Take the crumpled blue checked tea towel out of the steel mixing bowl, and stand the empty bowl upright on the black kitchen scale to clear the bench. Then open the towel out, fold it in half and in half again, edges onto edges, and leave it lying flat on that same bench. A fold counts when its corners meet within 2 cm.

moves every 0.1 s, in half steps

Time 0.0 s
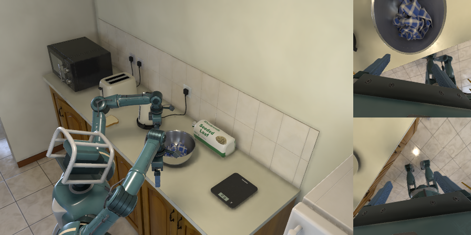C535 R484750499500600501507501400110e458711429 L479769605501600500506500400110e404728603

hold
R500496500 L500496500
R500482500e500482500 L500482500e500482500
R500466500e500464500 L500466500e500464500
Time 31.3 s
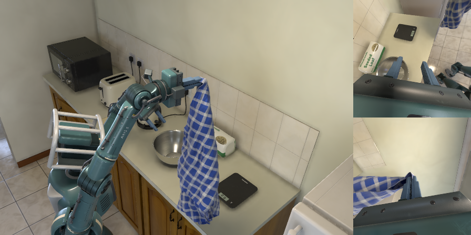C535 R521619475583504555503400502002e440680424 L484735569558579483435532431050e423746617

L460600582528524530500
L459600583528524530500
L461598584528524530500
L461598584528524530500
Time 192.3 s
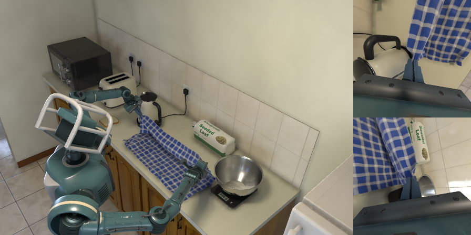C535 R543785555536544582537412531001e487755445 L449785672538590523431544442002e372724610

R504404492500500500500 L498406494493500508500
R496402485497498505500 L493404488495500507500
R488404479494496512500 L484404480497500505500
R480408472492494516500 L479408473497500505500
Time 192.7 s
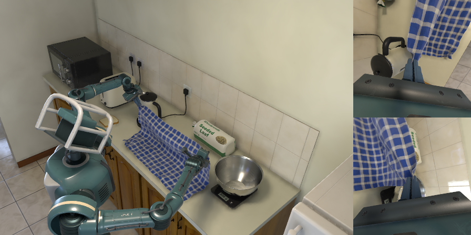C535 R542766553534547582539414533001e490744441 L447765669534592520430539440002e372720609

R475412466489492522500 L472412468
R473416463487492526500e502444486 L470418465
R473422463488492527500e500442490 L469422464498500501500
R476428463489492524500e498450497 L471430464
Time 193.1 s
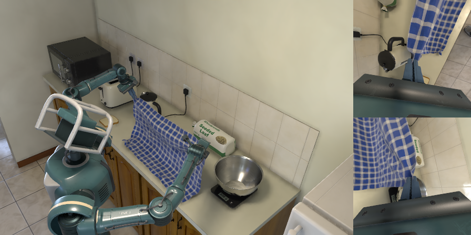C535 R537748545521558579551424542001e490733437 L441748662532593519429537440002e368716605

R481436467489494522500 L475438466
R484444470489496519500 L480446468
R484452474491496515500 L482450471
R487456474493498513500 L483456472502502499500
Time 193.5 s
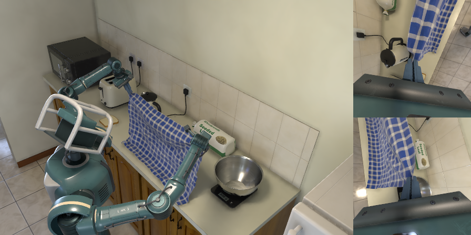C535 R533736539510565575558435549001e489725438 L436736655532593518429537440002e364712601

R491460476493498511500 L486460476
R494466479493498511500 L488468479
R496478488 L493480488
hold
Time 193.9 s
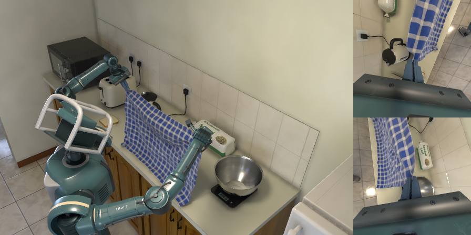C535 R531729534504569573562441552001e488720439 L434729651533592519429538441002e362711599

hold
hold
hold
hold
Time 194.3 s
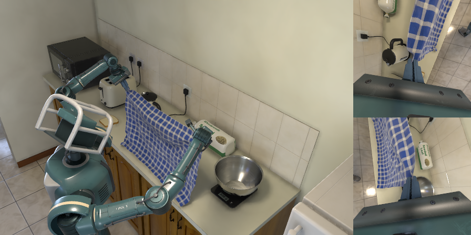C535 R531729534504569573562441552001e488720439 L434729651533592519429538441002e362711599

hold
hold
hold
hold
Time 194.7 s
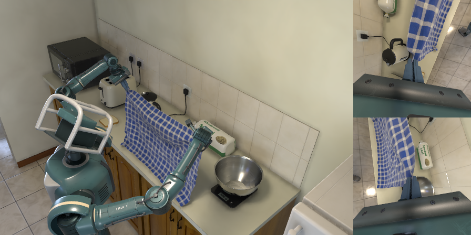C535 R531729534504569573562441552001e488720439 L434729651533592519429537441002e362711599

hold
hold
hold
hold
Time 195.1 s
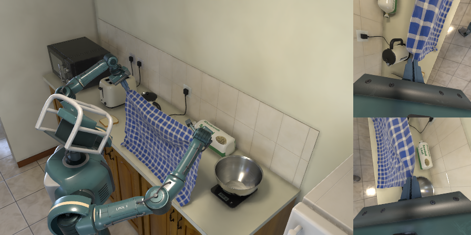C535 R531729534504569573562441552001e488720439 L434729651533592519429538441002e362711599

hold
hold
hold
hold
hold
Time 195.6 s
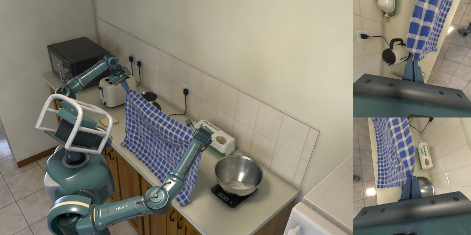C535 R531729534504569573562441552001e488720439 L434729651533592519429538441002e362711599

R505506516502502496500 L503504513
R512510531505502493500 L508510527
R516514543505502491500 L511514537
R520516545507502489500 L512516541
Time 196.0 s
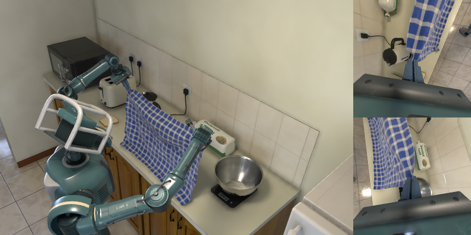C535 R533731540507566574560437550001e488722443 L435730655533593518429537441002e365711601

R524522543507502487500e496510531 L515520539500498500500
R525526539509502483500e499514518 L520526535
R529532533509504480500 L528534532
R531538529511506478500 L531538529500500503500
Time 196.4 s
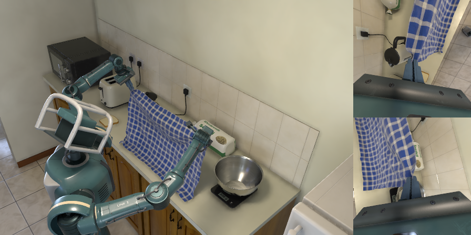C535 R539736548516561578553428545001e488725447 L440736663533593519429537440002e370713605

R533542525513508477500 L534542527
R533542522513508477500 L533542525498500501500
R530544522514508476500 L531544524498500501500
R529544523513510474500 L533546525
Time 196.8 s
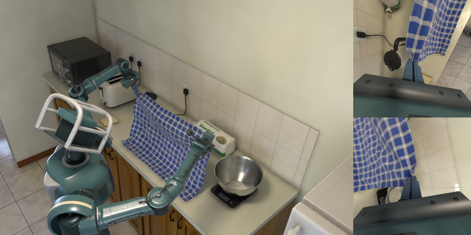C535 R545745553530550582542417535001e488733447 L447745668532593517429536440002e377716610

R530546522514512473500 L533546525500500503500
R529544520513510474500 L531546524
R522536518511508478500 L525538519
R517524512509506485500 L518528514
